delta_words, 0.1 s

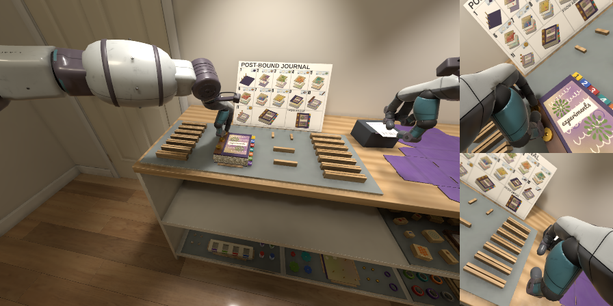R 449 241 400, 0 100 0, 19 0 98, 16, tips 24 33 133, 26 84 136, 9 54 93. L -23 354 593, -4 100 -4, -32 -5 -95, 4, tips 24 -40 133, 27 -73 136, 9 -56 79. Base. Camera 413, 0 61 79, 100 0 0

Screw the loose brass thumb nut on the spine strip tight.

R right 0 open 1t500500500i500500500m500500500 L right 1 away 1 tipnear 1 cw 18 tipright 1 close 4t501494498i501507497m500500500 B500500500
